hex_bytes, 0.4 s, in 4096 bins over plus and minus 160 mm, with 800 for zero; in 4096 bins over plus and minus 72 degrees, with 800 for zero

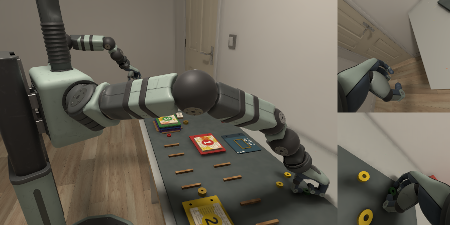R 386 460 473, 1 100 1, 99 -1 -12, 14, tips 14 21 90, 14 58 91, 5 37 63, -8 34 55. L -212 333 1262, 0 100 0, -69 0 -72, 17, tips 14 -19 90, 14 -60 91, 6 -36 63, -8 -34 56. Base. Camera 469, -1 39 92, 100 2 0

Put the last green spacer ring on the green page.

8087F980E800800800EBF7FD81A8018067BA7FD800800800800800800800800800800800800C7B800800800800800800800800800800800800800800800
